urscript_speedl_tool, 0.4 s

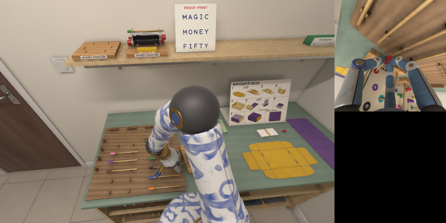R 49 706 359, 39 91 17, -40 0 92, 5, tips 0 -20 146, 7 3 146, -4 1 146. Base. Head -2 43. Camera 1564, 0 68 73, 100 0 0

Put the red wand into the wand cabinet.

speedl(in_tool([-0.034, 0.001, 0.016, 0.00, 0.00, 0.00]), a=5)
rq_move(241)
set_thumb([0.000, 0.000, 0.000])
set_index([0.000, 0.000, 0.000])
set_middle([0.000, 0.000, 0.000])
set_base([0.000, 0.000, 0.000])
set_head([0.00, 0.00])
